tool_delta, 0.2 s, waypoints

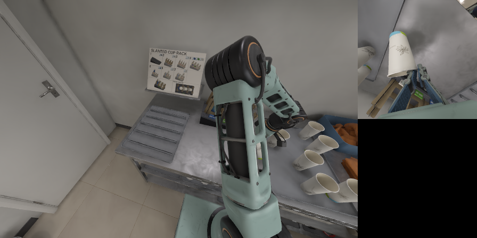R 395 570 371, -3 97 22, -86 9 -50, 6. Base. Head 17 47. Camera 1569, 0 73 68, 100 0 0

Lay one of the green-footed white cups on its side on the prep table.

R461531532497528490495 B500500500
